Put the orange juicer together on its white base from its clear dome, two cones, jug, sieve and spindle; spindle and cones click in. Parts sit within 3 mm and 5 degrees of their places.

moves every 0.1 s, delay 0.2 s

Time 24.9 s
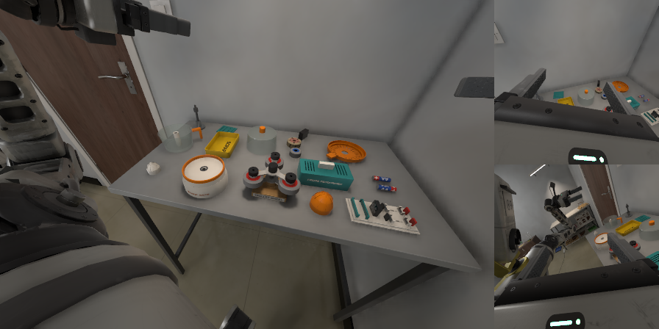C538 R556508287408507539539527588110e603567232 L465496346553515584580522445110e404551314 E535539

hold
R500498500 L500498500
R500493500e500493500 L500493500e500493500
R500486500e500486500 L500486500e501486500
R500480500e500480500 L500480500e500480500
R500475500e501476502 L500475500e498474499
R500476500e501476501 L500475500e498475500
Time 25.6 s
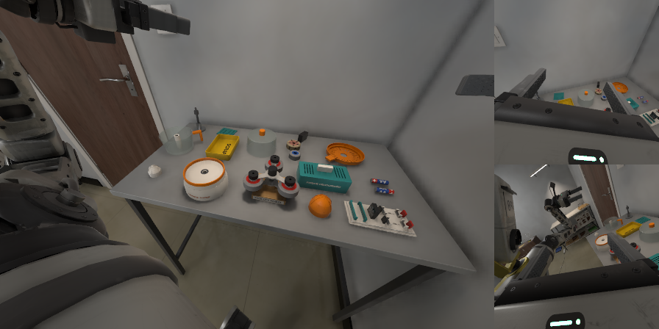C538 R556507287408507539539527588110e603567233 L465495346553515584581522445110e404550314 E535539

R500478500e500478500 L500478500e499477500
R500480500e500480500 L500480500e500480500
R500480500e500481500 L500481500e500481500
R500481500e500481500 L500481500e500481500
R500481500e500481500 L500481500e501482500
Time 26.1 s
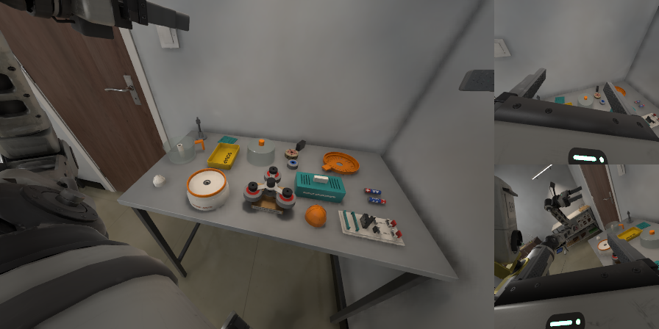C538 R556506287408507539539527588110e603566233 L465494346553515584581522445110e403548314 E535539

R500482500e500481499 L500481500e501482500
R500480500e500480500 L500480500e500480500
R500480500e500481500 L500481500e500481500
R500483500e499483499 L500484500e502484500
R500490500e498488497 L500489500e504491501
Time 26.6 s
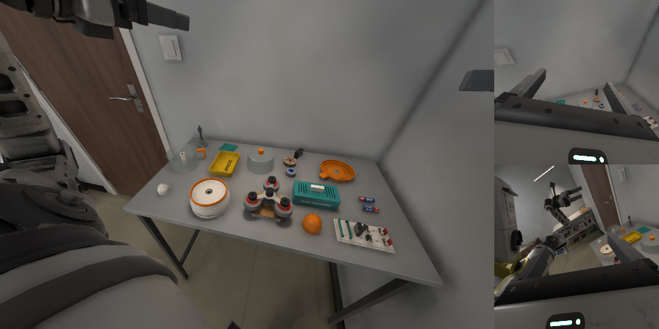C538 R556506287408507539539527588110e603566233 L465494346553515584581522445110e403549314 E535539

R500496500
hold
hold
hold
hold
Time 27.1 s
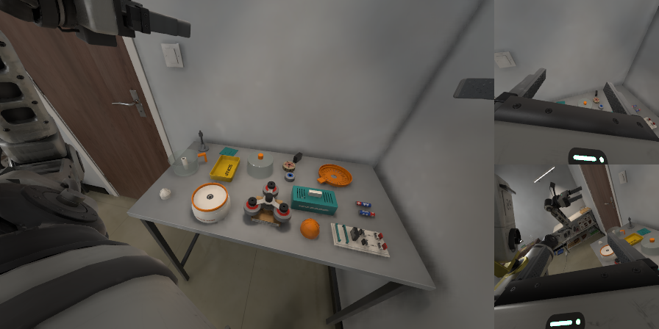C538 R556508287408507539539527588110e603567232 L465496346553515584581522445110e404551314 E535539

hold
B500500504
B500500511
B500500519
R499500500 B500500525
L499500500 B500500532
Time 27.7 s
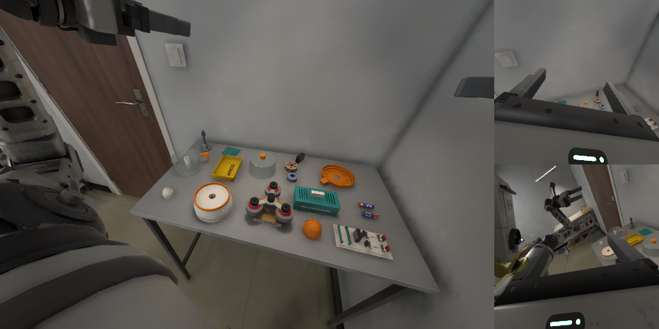C538 R556508287408507539539527588110e603567232 L465496346553515584581522445110e404551314 E535539

B500500539
B500500545
B500500551
B500500556
R499500500 B500500561
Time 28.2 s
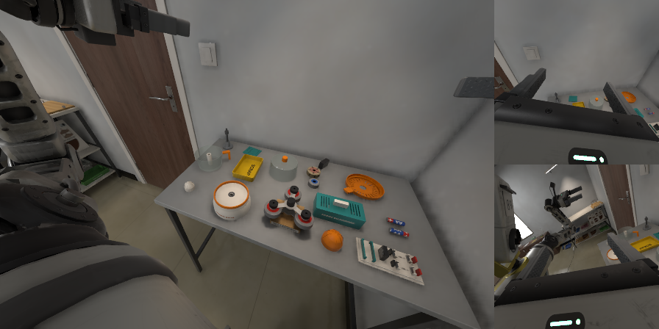C538 R556508287408507539539527588110e603567232 L465496346553515584580522445110e404551314 E535539

L499500500 B500500566
B500500570
B500500574
B500500577
B500500579
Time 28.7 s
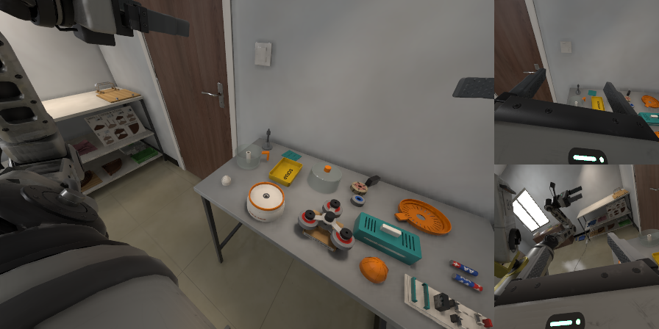C538 R556508287408507539539527588110e603568232 L465496346553515584580522445110e404551314 E535539

B500500580
R500500501 B500500581
B500500582
B500500582
B500500581
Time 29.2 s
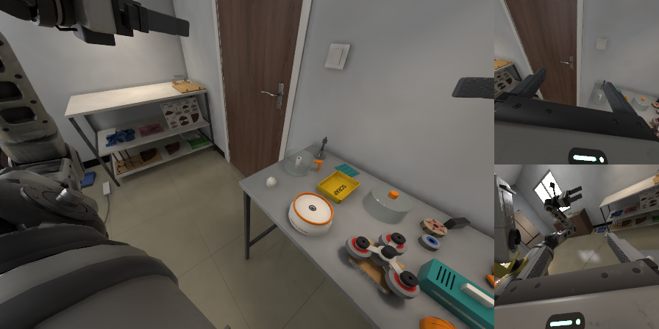C538 R556508288408507539539527588110e603567233 L465496346553515583580522445110e404551314 E535539

L500499499 B500500579
B500500576
L500500500 B500500574
B500500571
B500500567
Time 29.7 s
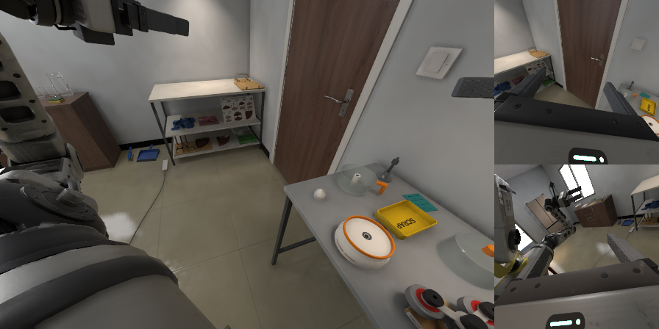C538 R556508288408507539539527588110e603567233 L465496346553515584580522445110e404551314 E535539

B500500562
B500500558
B500500552
R500500499 B500500546
L501500500 B500500540
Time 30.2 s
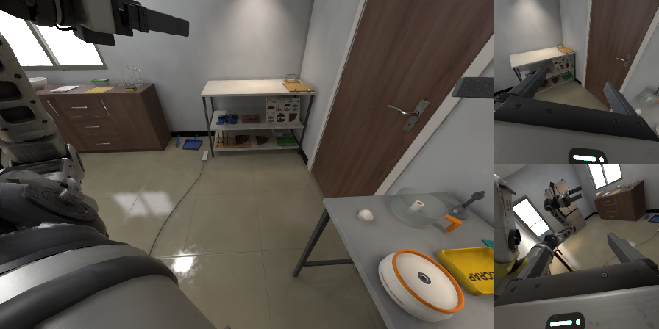C538 R556508288408507539539527588110e603567233 L465496346553515583580522445110e405551314 E535539

B500500534
R501500500 B500500527
B500500520
L501500500 B500500513
R501499499
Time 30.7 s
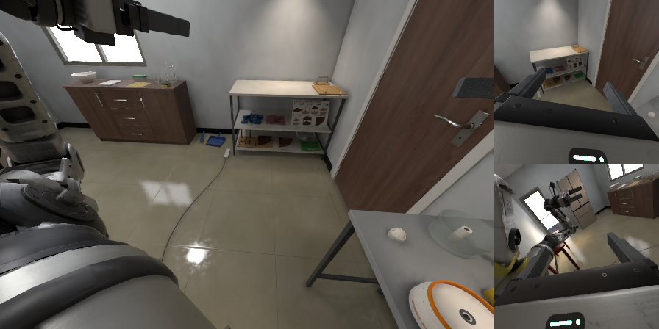C538 R556508287408507539539527588110e603568232 L465496346553515584580522445110e404551314 E535539

B507500501
B520500500
B535500500
R502502504 B547500500
B554500501
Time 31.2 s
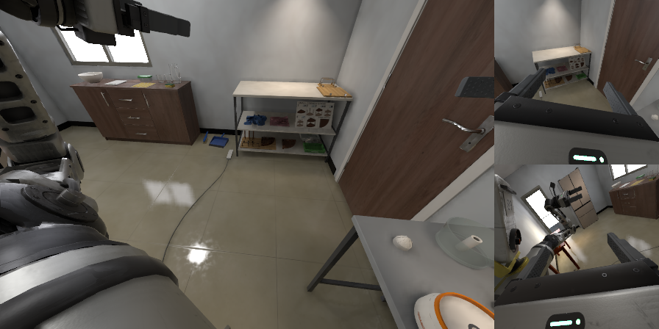C538 R556507287408507539539527588110e603567233 L465496346553515584580522445110e405551314 E535539

L501500501 B554500501
B547500500
B536500500
B521500500
B506500499
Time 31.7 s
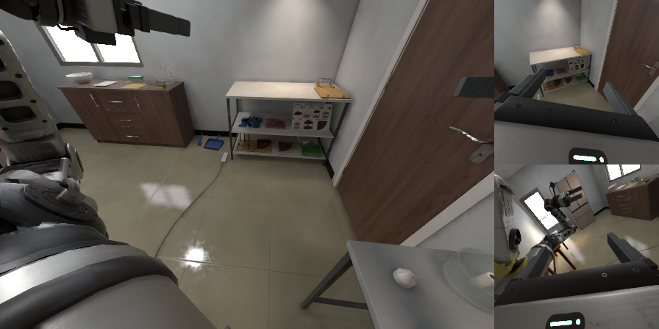C539 R556508287408507539539527588110e602567232 L465496346553515584580522445110e404551313 E535539

B498500494
B498500486
B500500477
R502501501 B500500469
L501500500 B500500461
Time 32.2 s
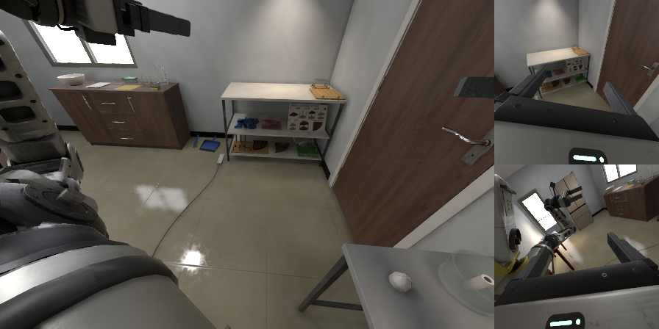C538 R556508287408507539539527588110e603567232 L465496346553515584580522445110e404551314 E535539

B501500454
B501500447
B500500441
L501500500 B500500436
B500500432
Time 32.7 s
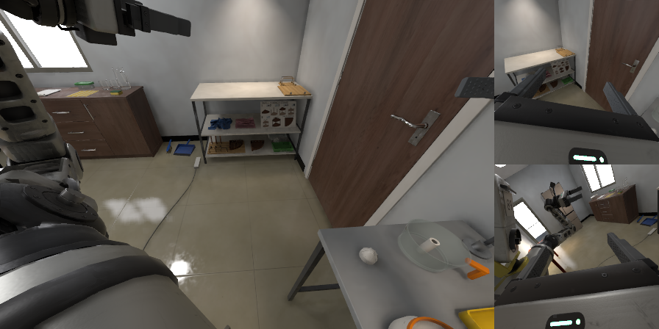C538 R556508287408507539539527588110e603567232 L465496346553515584580522445110e404551314 E535539

R501500500 B500500427
B500500424
B500500421
B500500420
B500500420
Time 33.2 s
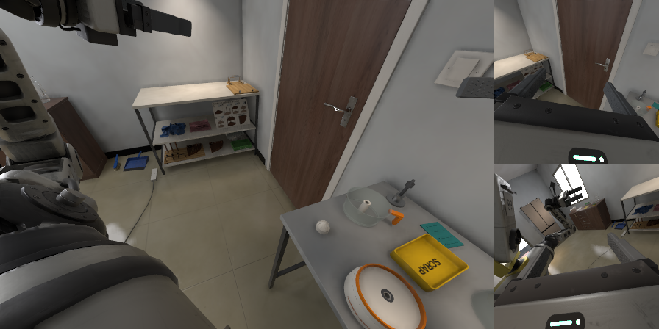C538 R557508287408507539539527588110e603567232 L466496347553515584581522445110e404551314 E535539

B500500420
B500500421
B500500423
B500500426
B500500430
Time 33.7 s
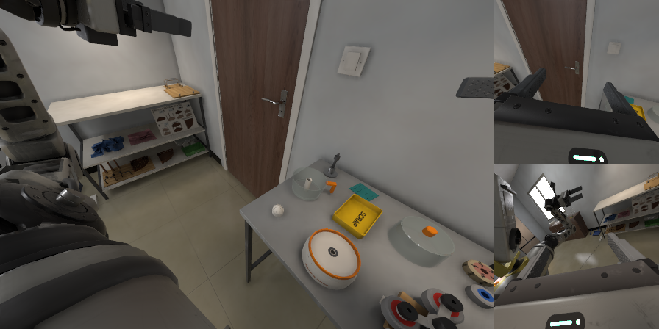C538 R557508287408507539539527588110e603567232 L466496347553515584581522445110e404551314 E535539

B500500435
B500500440
B500500446
B500500453
B500500460
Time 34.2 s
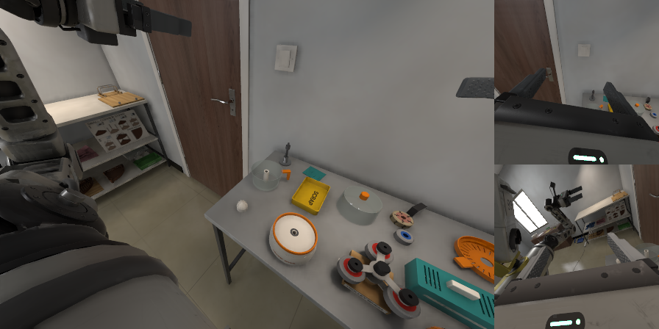C538 R557508287408507539539527588110e603567232 L466496347553515584581522445110e404551314 E535539

R499500500 L499500500 B500500467
B500500475
R499500501 B500500484
L499500499 B500500492
hold
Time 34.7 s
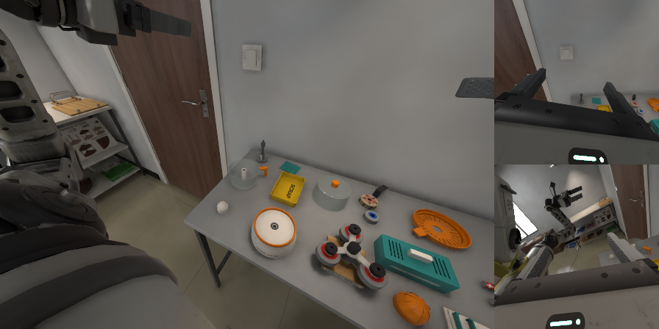C538 R556508287408507539539527588110e603567232 L465496347553515584581522445110e404551314 E535539

L499500500
hold
hold
hold
E490504
E465513
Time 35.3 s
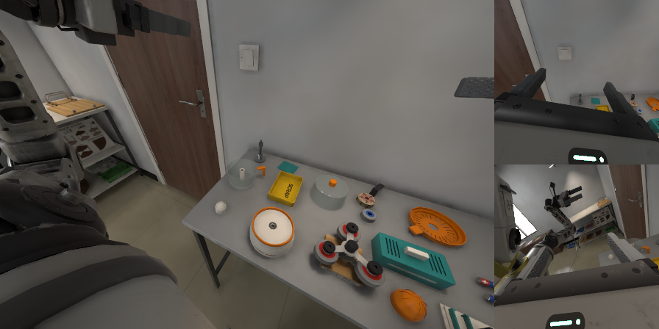C538 R556508287408507539539527588110e603567232 L465496346553515584581522445110e404551314 E535539

E435525
E414532
E414532
E436524
hold
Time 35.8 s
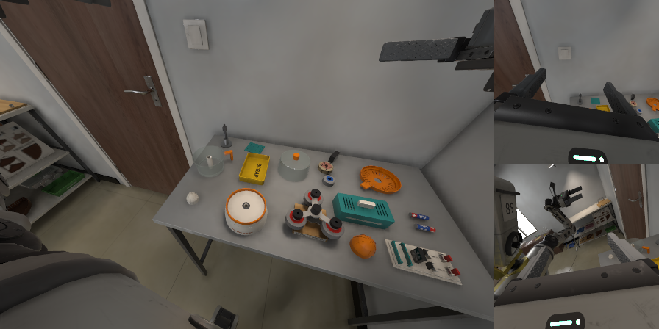C545 R535505304401507507509527596110e596565266 L430493331524515596594522473110e382549281 E516546

hold
hold
hold
hold
hold
L500501501
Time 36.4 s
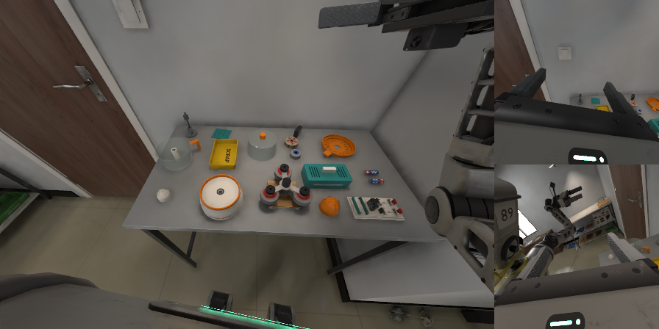C548 R526504308400507495497527596110e591564279 L418492322512515598596522485110e377548267 E509549

L501505504499500500500
L503511508498500500500
L505521516495501500500
L507530524492501500500
L508538528490501501500
L509542530489501501500
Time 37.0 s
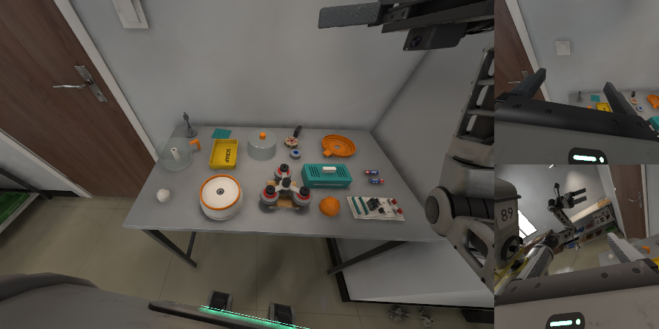C548 R526504308400507495497527596110e591564279 L420501329512522597596521483110e378551266 E509549

L509543530488501500500
L509544529486501500500
L509545528485502501500
L508544527485502501460
L508543525486502500460
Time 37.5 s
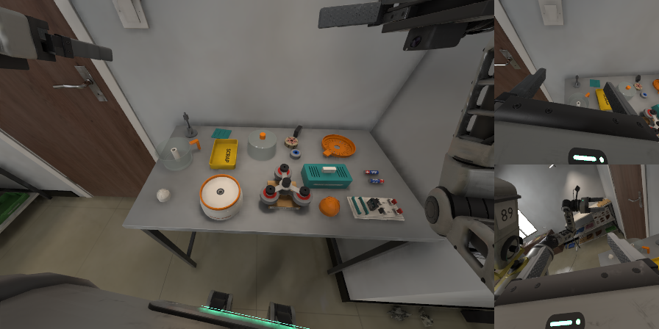C548 R526504308400507495497527596110e591564279 L425526345514546588595518475110e378551265 E509549

L507541522486501500460e496477506
L506543521486501501472e502490514
L505545521485501501500e511510524
L507548520485502500500e517522527
L507549518485502500500
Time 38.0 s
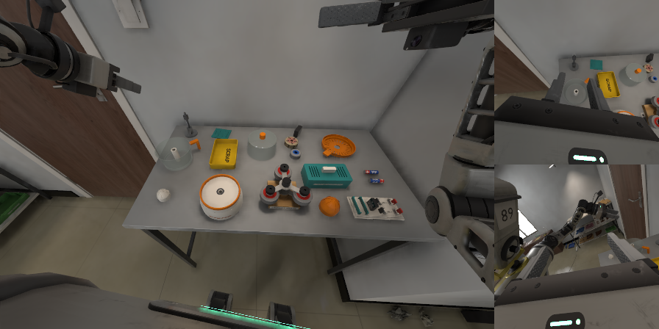C548 R526504308400507495497527596110e591564279 L429550358515569571594512469042e378546271 E509549

L506550516486501501500
L505550514487501501500
L504552510487501500500
L502552508488501500500
L501549505491501501500
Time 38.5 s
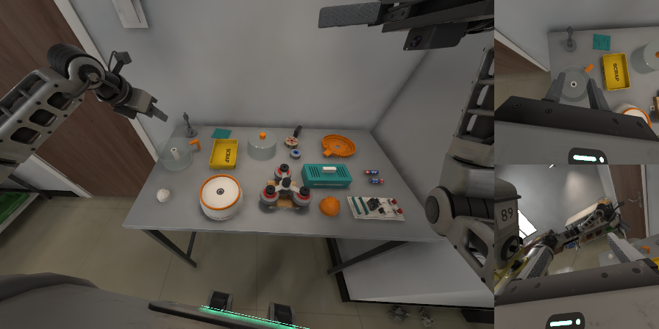C548 R526504308400507495497527596110e591564279 L433579366516585550593503464042e388557282 E509549

L501544502493501501500
L501533500
L500521500499500500500
L499511500
L500503500
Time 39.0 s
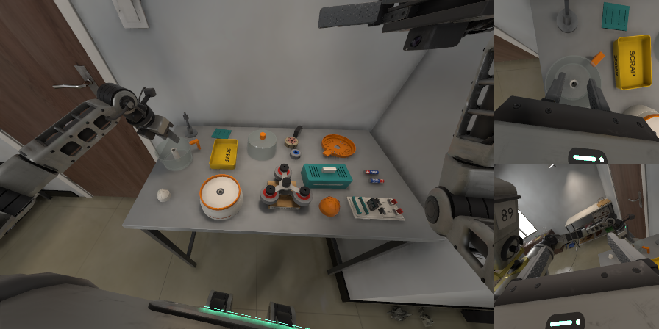C548 R526504308400507495497527596110e591564279 L433600368516591539593500463042e392563283 E509549

hold
hold
L500499498
L500499496499500500500
L500500496
hold
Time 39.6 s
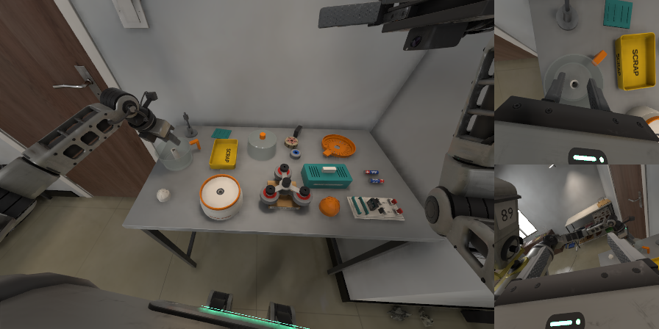C548 R526504308400507495497527596110e591564279 L433600367516591539593500463042e392563282 E509549

hold
hold
L499506499
L499513499501500500500
L499521499
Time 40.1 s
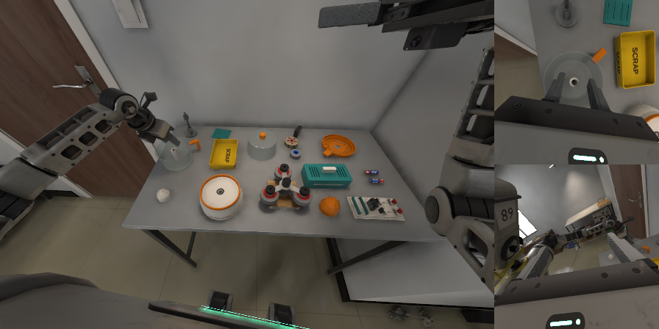C548 R526504308400507495497527596110e591564279 L433601366516591539593500463042e392563282 E509549

L499525499
L500522500
L501517500
L501512500
L500508500
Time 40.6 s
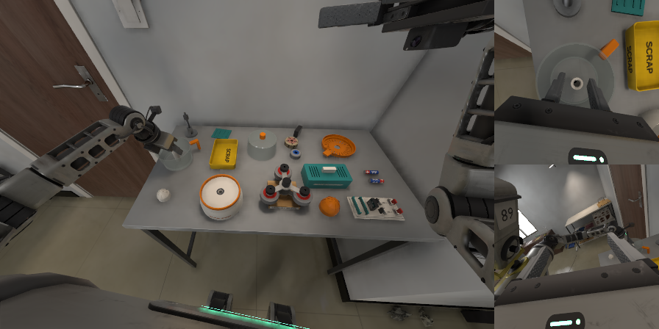C548 R526504308400507495497527596110e591564279 L433613366516590539593500463042e393567280 E509549

hold
hold
L500500500500500500466
hold
hold
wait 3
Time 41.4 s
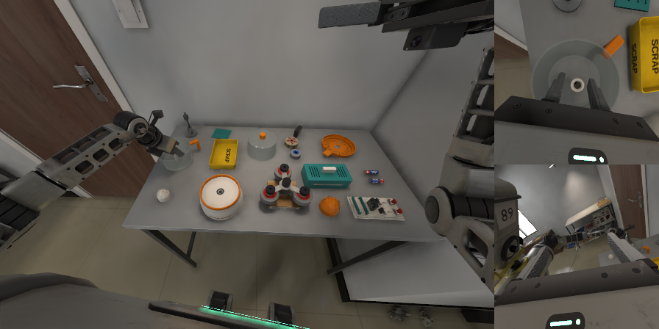C548 R526504308400507495497527596110e591564279 L433615366516590539593500463042e393567279 E509549

hold
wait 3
L501494499
L503487497500501500500
L511478490500504500500
L520472482500508500500
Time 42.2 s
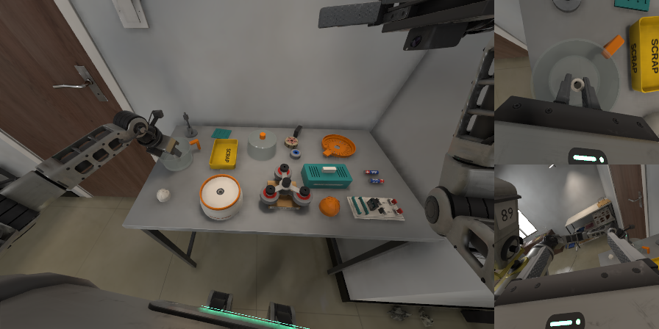C548 R526504308400507495497527596110e591564279 L433613366516591539593500463020e392567279 E509549

L527470475500511500500
L532472471500513500500e496496498
L536476469500515499500
L537479467499517499500
L537481466499517500500
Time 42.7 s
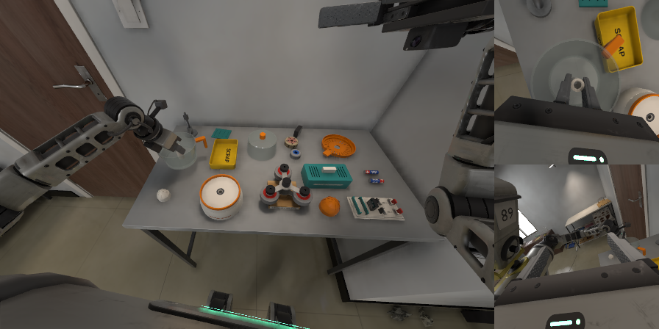C548 R526504308400507495497527596110e591564279 L446599353523590536584501446020e389563278 E509549

L538482465500517500500
L539485464500516500500
L539488464500515499500
L538492466500514499500
L535497468500512500500
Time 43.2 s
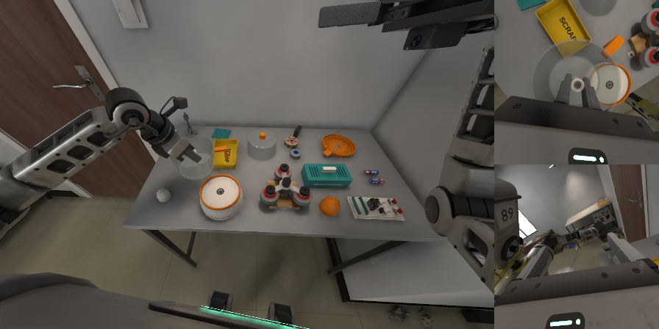C548 R526504308400507495497527596110e591564279 L467589333533591527563500422020e393564282 E509549

L526506475499508500500
L516514485499505500500
L508516493
L502514498
L500508500
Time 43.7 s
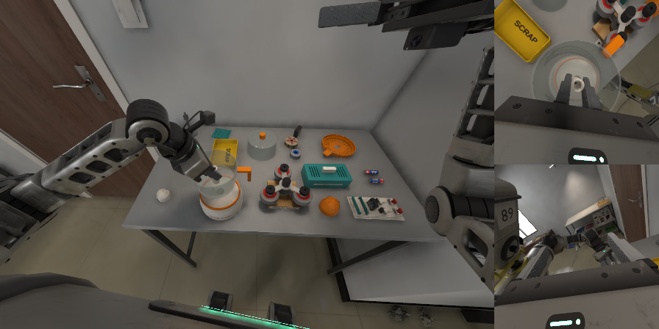C548 R526504308400507495497527596110e591564279 L481592320537591520549500413020e399570284 E509549

hold
hold
L499504499501500499500
L499508499501501499500
L499509499
